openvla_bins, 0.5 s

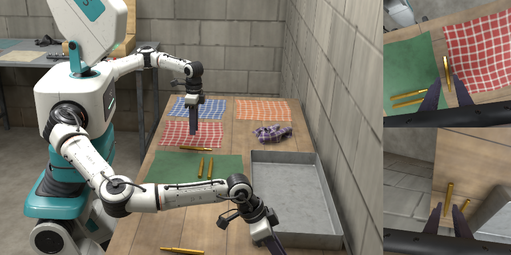R 247 357 1233, 50 79 35, 2 -41 91, 28. L 9 10 1894, 0 91 41, 21 -40 89, 34. Base. Camera 876, 0 -91 -41

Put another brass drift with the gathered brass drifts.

138 147 136 128 128 128 56 128 128 128 128 128 128 68 128 128 128
